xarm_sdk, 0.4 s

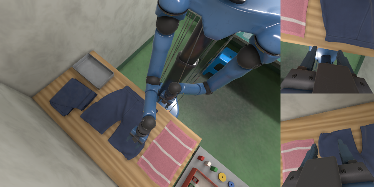R 650 -121 268, 54 -14 -83, -26 -96 -1, 59. L 308 -39 225, 17 -4 -98, -26 -97 -1, 59. Base. Camera 678 -133 1178, -36 -9 -93, -42 90 8
right.set_servo_cartesian([650.2, -121.3, 268.3, -179.4, -33.9, -15.5])
right.set_gripper_position(533)
left.set_servo_cartesian([307.8, -39.4, 224.6, -179.6, -10.0, -15.0])
left.set_gripper_position(531)
base.move(0.0, 0.0, 0.0)

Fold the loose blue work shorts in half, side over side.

right.set_servo_cartesian([650.1, -118.0, 268.8, -179.6, -34.0, -15.4])
left.set_servo_cartesian([307.7, -36.4, 224.7, -179.8, -10.0, -15.0])
base.move(-0.1, 1.7, 0.1)
